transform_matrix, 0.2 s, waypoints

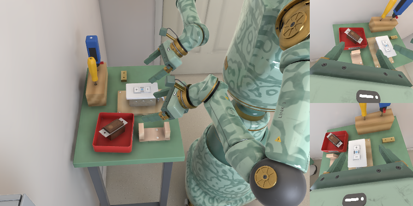R 419 12 145, 73 24 -64, 30 -95 -2, 100. L 385 208 165, 77 -18 -61, -21 -98 1, 96. Base. Camera 323 740 769, 7 -67 -74, -99 -12 2
right matrix: 0.619 0.300 0.726 0.419 0.181 -0.954 0.240 0.012 0.764 -0.017 -0.645 0.145; gripper: 0.100
left matrix: 0.598 -0.214 0.772 0.385 -0.121 -0.977 -0.177 0.208 0.792 0.013 -0.610 0.165; gripper: 0.096
base: 0.000 0.000 0.000

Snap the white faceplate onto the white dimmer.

right matrix: 0.589 0.374 0.716 0.409 0.226 -0.927 0.299 -0.014 0.776 -0.014 -0.631 0.162
left matrix: 0.598 -0.220 0.771 0.385 -0.121 -0.975 -0.185 0.208 0.793 0.017 -0.609 0.165
